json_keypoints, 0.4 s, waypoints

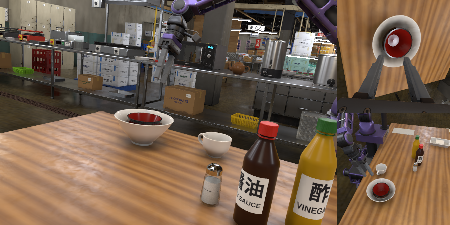R 598 227 928, 1 39 -92, -1 92 39, 40. Camera 136 1037 1038, 45 -86 -23, -87 -48 11
{"arm": {"points": [596.3, 180.5, 1038.4, 598.1, 199.0, 916.1, 597.5, 254.5, 939.3]}}

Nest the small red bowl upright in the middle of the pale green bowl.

{"done": true}
